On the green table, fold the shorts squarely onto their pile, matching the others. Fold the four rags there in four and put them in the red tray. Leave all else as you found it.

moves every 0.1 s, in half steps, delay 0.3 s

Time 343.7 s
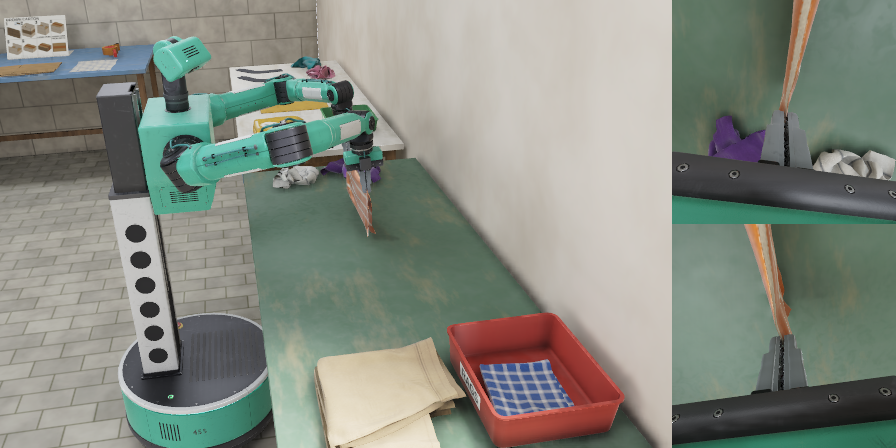C527 R517703698509600501599491514002e466636617 L504705782509600501401509486002e445665856

hold
hold
hold
hold
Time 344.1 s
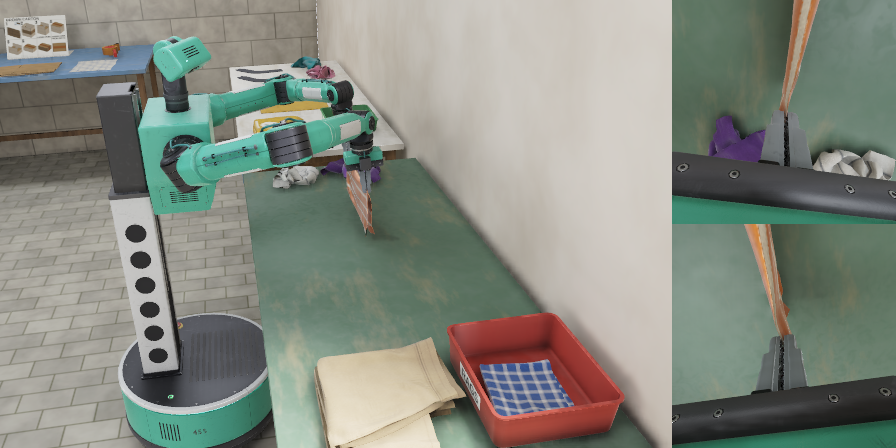C527 R517703698509600501599491514002e466636617 L504705782509600501401509486002e445665856

hold
hold
hold
hold
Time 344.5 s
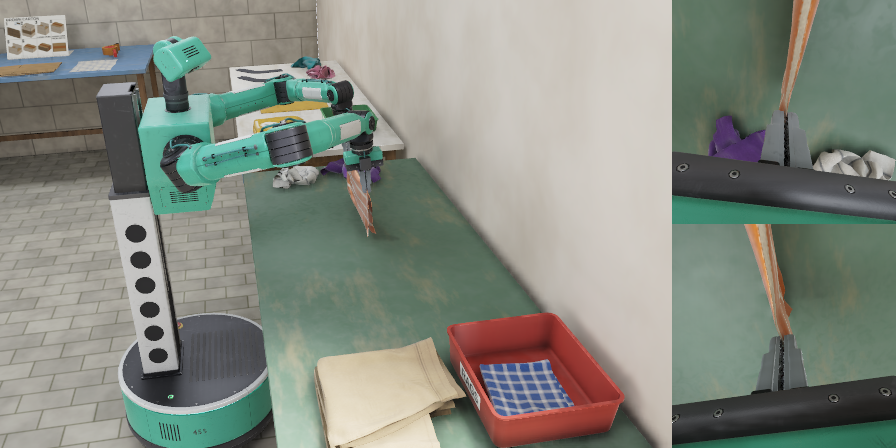C527 R517703698509600501599491514002e466636617 L504705782509600501401509486002e445665856

hold
hold
R488498499500500504500 L488498499500500504500
R476500495499500508500 L476498495499500506500
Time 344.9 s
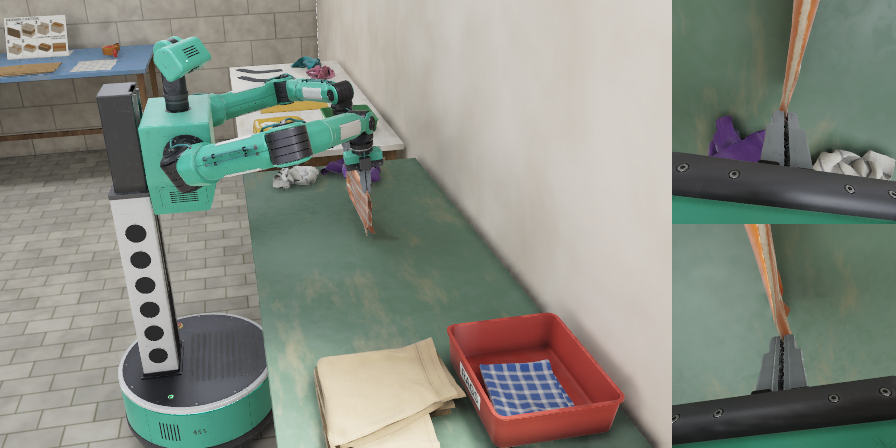C527 R517703698509600501599491514002e466636617 L504705782509600501401509486002e445665856

R461500491499500512500 L463500492499500510500
R451500488498500514500e493500493 L451502488498500516500e498500502
R447502488498500518500e493500493 L447504488498500520500
R447508488497500522500e498504498 L447506490497500522500
R455514491495500524500e508510503 L455512491495500524500
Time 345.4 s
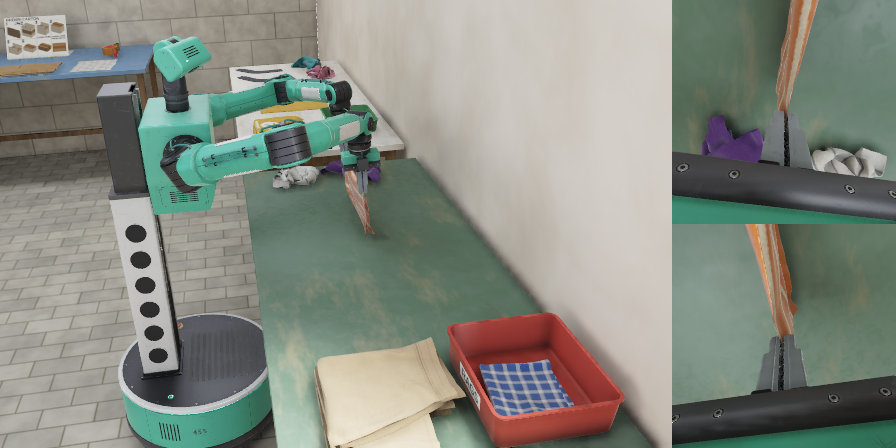C527 R512703697503600500599497514002e465636615 L499705781503600501401503486002e444665857

R464520494495500524500e513514510 L464520494495500524500
R476534497497500524500 L476534497495500524500e505512495
R486544498497500524500 L486546498497500524500e507502491
R508540501497500522500 L510538501497500522500
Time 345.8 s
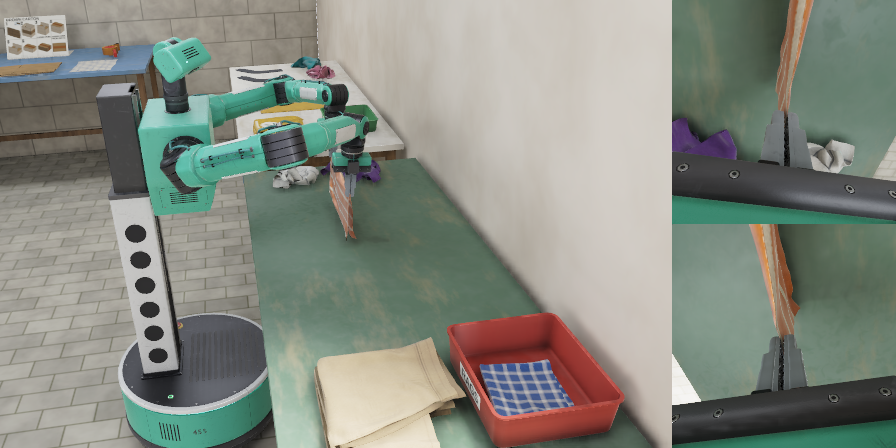C527 R502706695488599498598512514002e465637615 L489707779488599498402487486002e445667857

R532526506496500520500 L532524506498500520500
R547518508496500518500 L547518510496500518500
R551518508496500516500e538518555 L551520508496500516500e531500461
R549522508498500514500e534520550 L549522508498500514500e525488459
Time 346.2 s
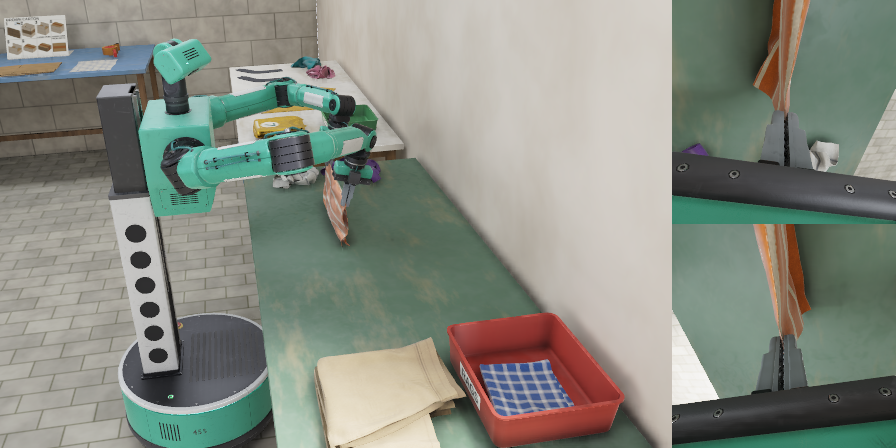C527 R502714695472596496595528514002e470643620 L489715779471596496405471486002e447669853

R543526507499500510500 L543524507499500510500e524496463
R540532505499500508500 L540530507499500508500e522514464
R538532506497500508500 L538532506499500508500e523520460
R538536506497500508500 L540536507499500508500
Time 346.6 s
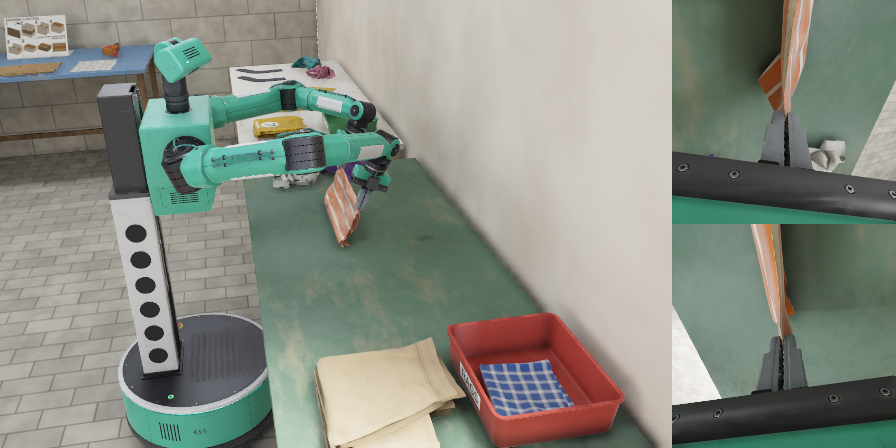C527 R513718696461592494591540513002e477647630 L500720780460592494409460487002e452668846

R540534507499500508500 L540536507499500508500
R538536504499500508500 L538536506499500508500
R536536504497500510500 L536536506499500508500
R536536506497500508500 L536536506499500508500
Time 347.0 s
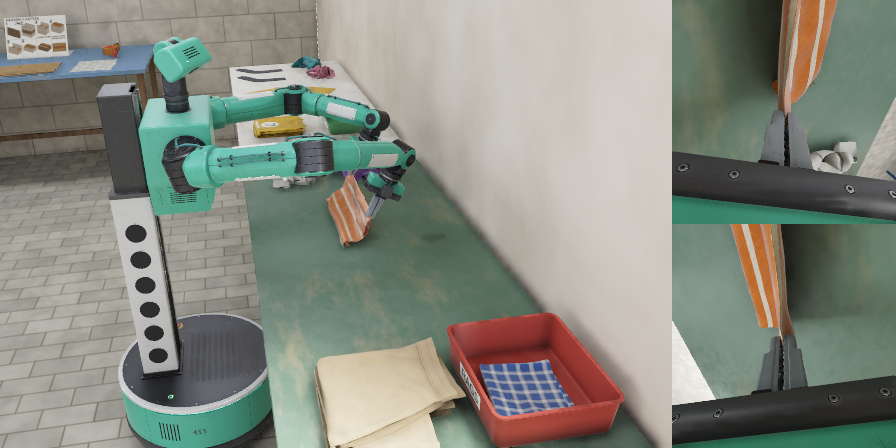C527 R521726698455589493588545513002e482654639 L509727782455589493412454488002e457673838

R536536506499500506500 L538538506499500508500
R536536504499500506500 L536538506499500506500
R536536504499500506500 L534536506499500506500
R530532505497500506500 L532532506500500504500
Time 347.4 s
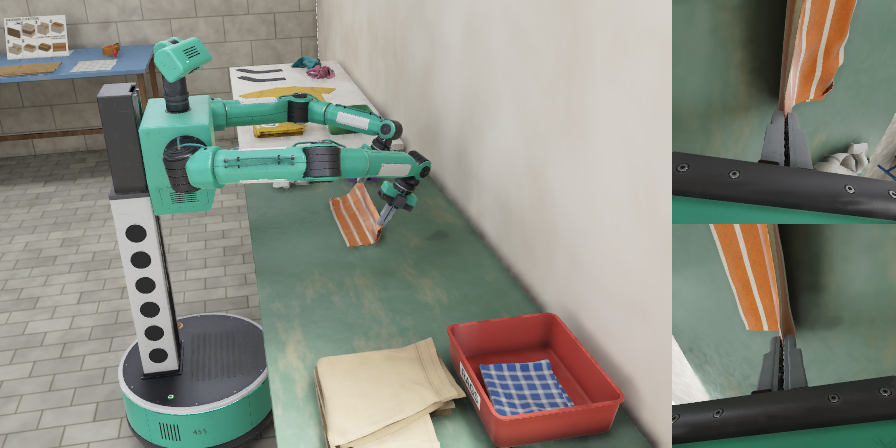C527 R530734699449586493585551512002e486662650 L517735783449586492415448488002e461678826

R526526505498500504500 L528526505502500504500
R520518504 L518518502
R512510501 L508512501
R504504500 L500504502
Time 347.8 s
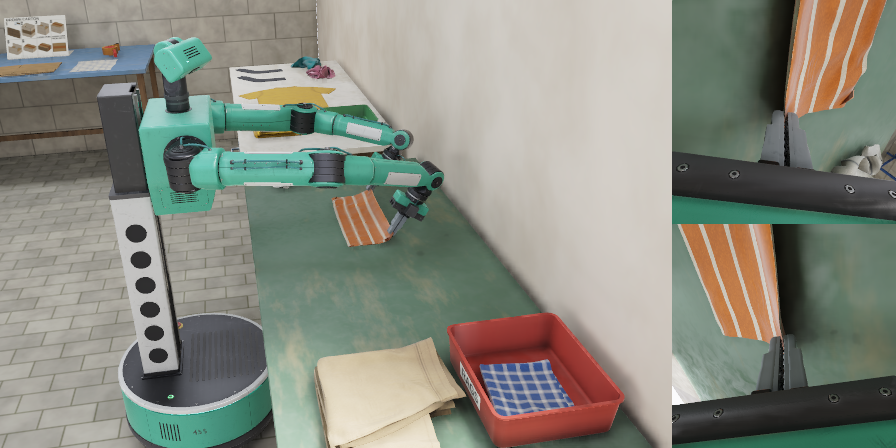C527 R537741700445583492582555512002e488671662 L525743784445583492418444488002e465683809

hold
hold
L492496501
hold
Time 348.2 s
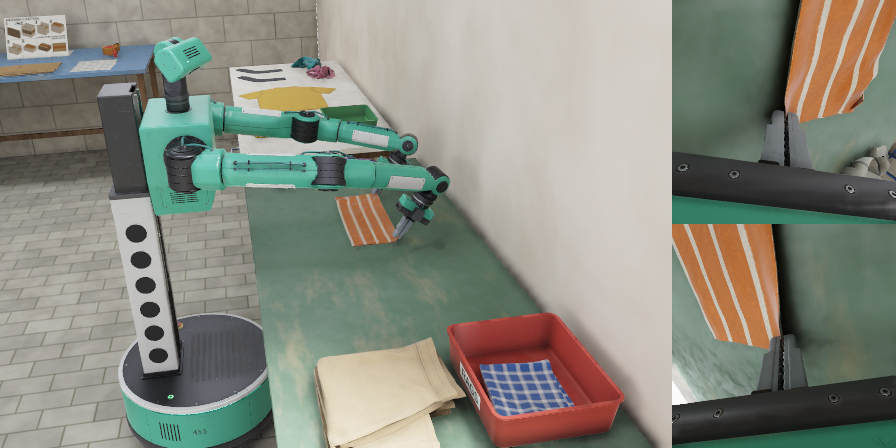C527 R540744700445583492582556512002e488674666 L528746784444583492418444488002e466684800

R496496500500500500511 L492496501498500500511
R496494500 L492494501
R498492502500500498511 L492492501500500498522
R500490502501500494500 L494490499503500494500
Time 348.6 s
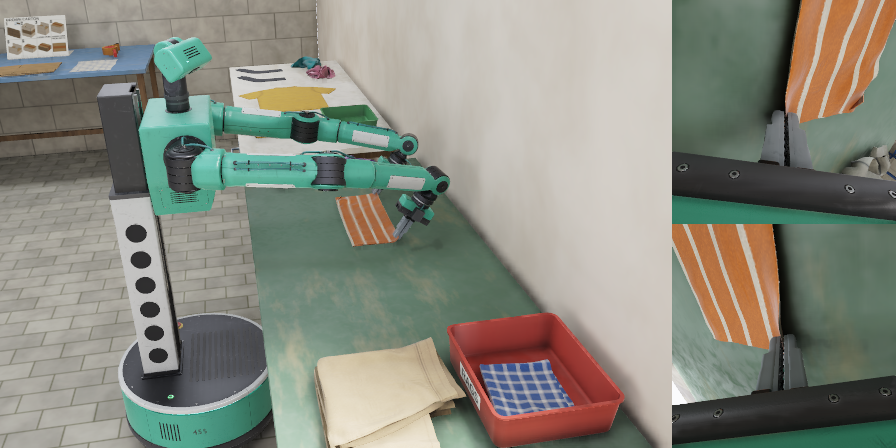C527 R540744700445583492582555512006e488674666 L528746784445583492418444488002e466684799

R508492503501500490500 L502494504501500490500
R514494502502500486500 L510494503502500486500
R520494502502500484500 L516494504502500482500
R524492503504500482500 L520492502502500482500
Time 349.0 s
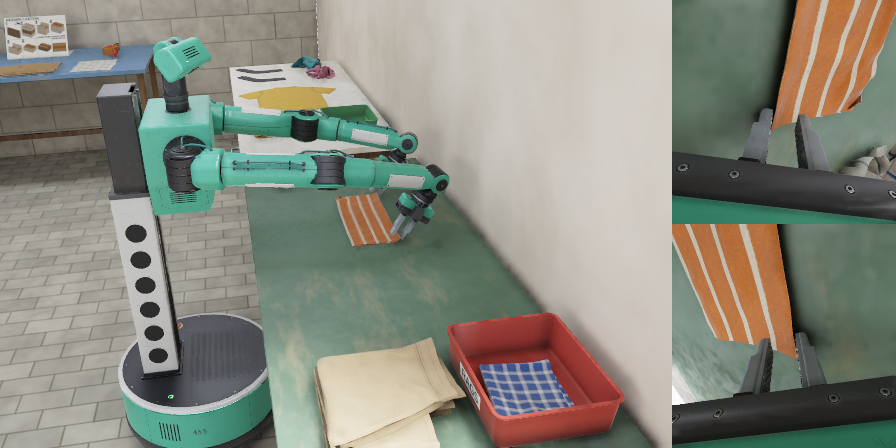C527 R541743700447585492584553512024e488672665 L528745784447584493417446488024e466683805

R522484505504500480500 L522484505502500480500
R518474502503500478500 L518472504503500478500e499472530
R512468503502502480500 L509468505502500480500
R502472504502504484500 L498474502502498486500
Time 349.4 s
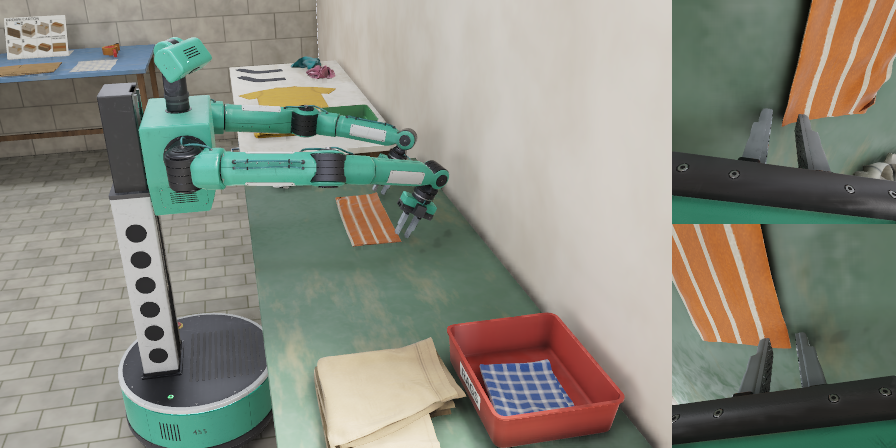C527 R546742701458590494589543513024e488668662 L533744785457590494411457487024e465680810

R493478507499510488504 L488480497501496490497
R493472507498516486500 L484474496503494488500
R491464511498520480505e491458473 L480466498504494484495
R488458515499524476500e487450470 L474460497504492480500
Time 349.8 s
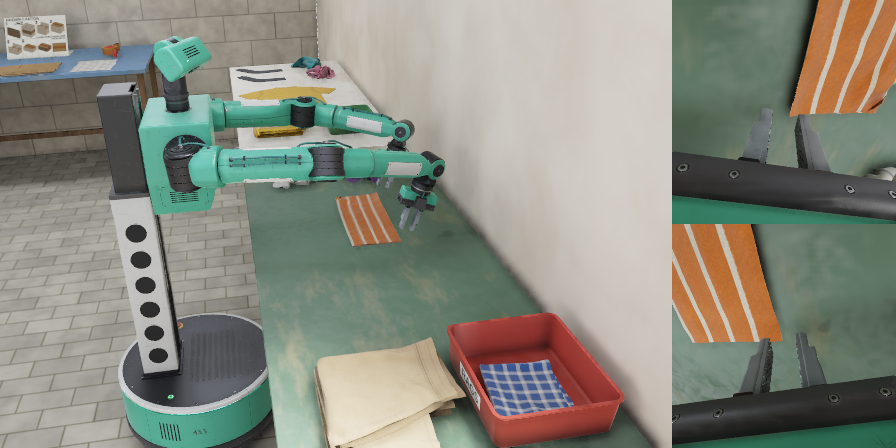C527 R548736702469595496594531511024e487661655 L535738785469595496406468486024e463674820

R486460518499528478500 L470468495504490480500
R486472520498530482500 L472480495504488484500
R488484521498532486504e500490498 L474492495503484490496e487486529
R487488523499536492500e497484506 L474496495503482494500
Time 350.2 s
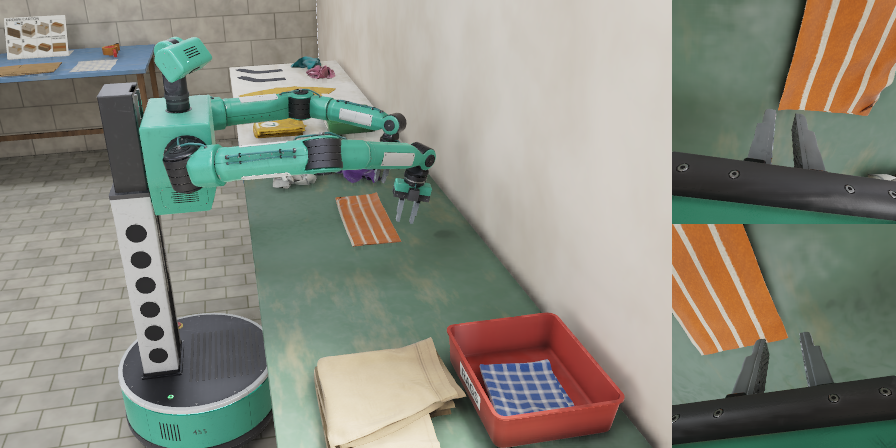C527 R546729704483599498598517495032e484651648 L531731784481598497404480480018e459669833

R485488522500538496500 L474498495502480496500
R485486524498538496500 L472500495500480496500
R487490525498536498503 L472498495500480496496
R487490527498536498500 L472498495502480496500
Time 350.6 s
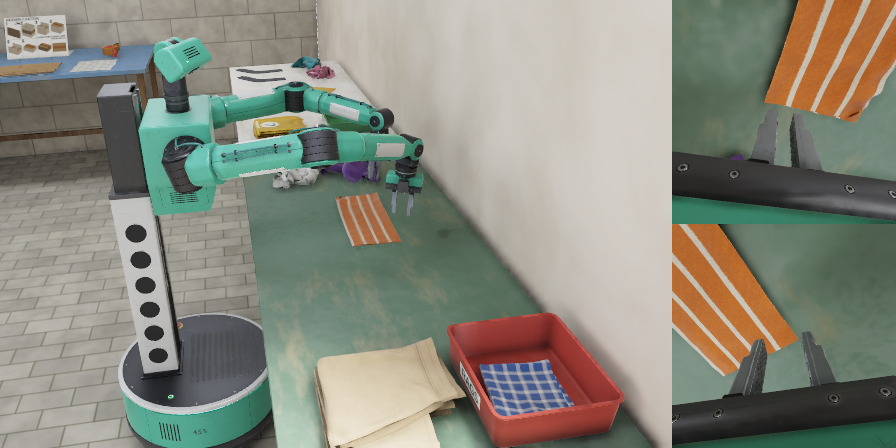C527 R544726709491600500595508471036e483646647 L526730783488599498406488468014e456667840

R487492527498538496500 L474498495502480496500
R487492527498538496500 L473500493502480496500
R485494528500538496504 L473500493502480496500
R487492529500536498500 L472500495502480496500
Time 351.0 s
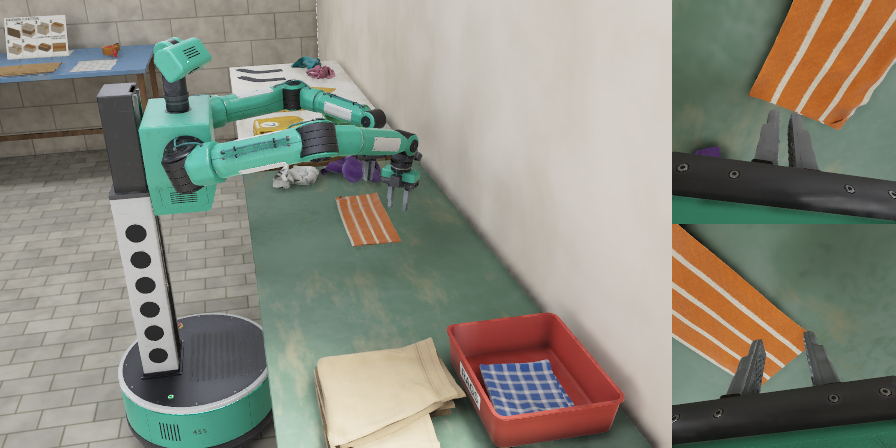C527 R541724714493600500584506446039e482643650 L520730782491600498411491455010e453666844

R487492529498536498500 L472498495500480496503
R486494531498538496500 L473500493500480496503e493496511
R484496532498538496503 L472500495502480496494e495494507
R486496533498538496500 L473502493502482498500e493496509
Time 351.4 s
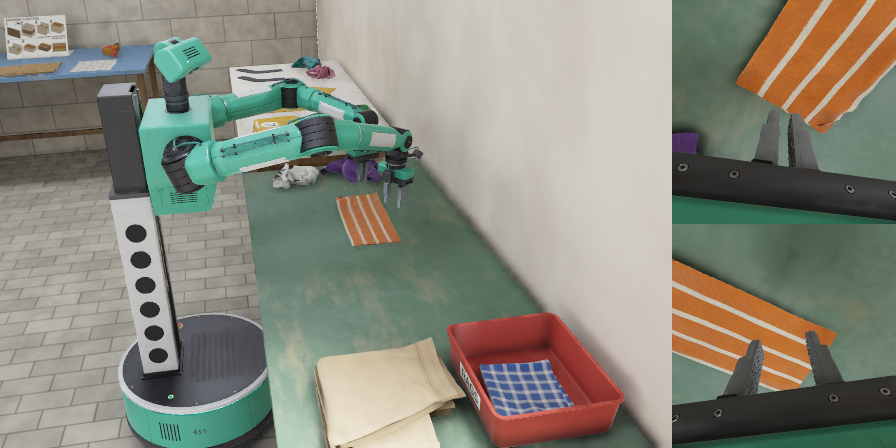C527 R539723720495600501567504426043e482641653 L515730781494600498419494442010e451666848

R486496535500538496500 L471502491500482498495
R486494537500538496500 L471502493502480496500
R486494533498534498503e500488538 L472502495502480496500
R486498531498530498500e502496534 L476502495502484496500
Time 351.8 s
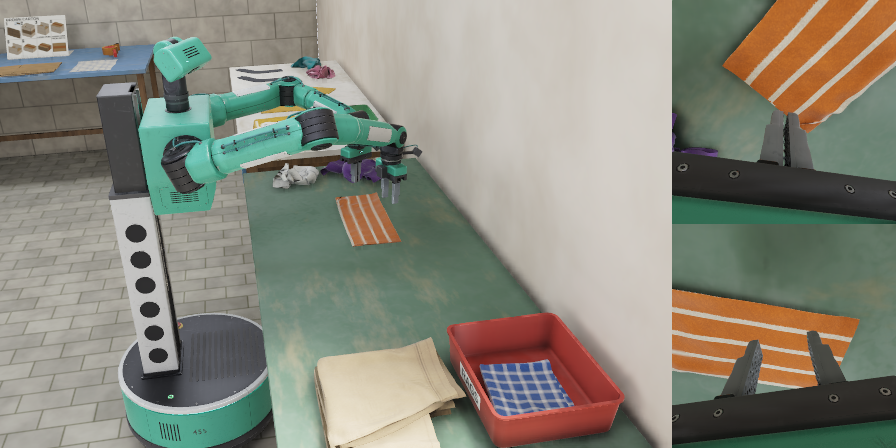C527 R536723727498600501544501410046e482638658 L510731780497600499428497431000e449664850

R491498525500524498500e503506523 L480502496500488498500
R492498517500518498500e504510515 L487500494500490498500
R495498509500510498500e503506510 L492500497
R496498504500504500500
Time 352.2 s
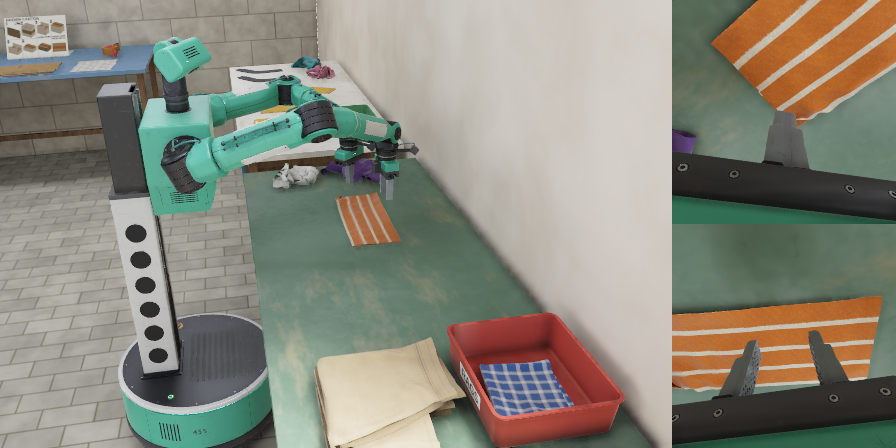C527 R534722734500600500521500402049e482636663 L505732779500600500437500422000e448664852

R498498500
hold
L498498498
hold
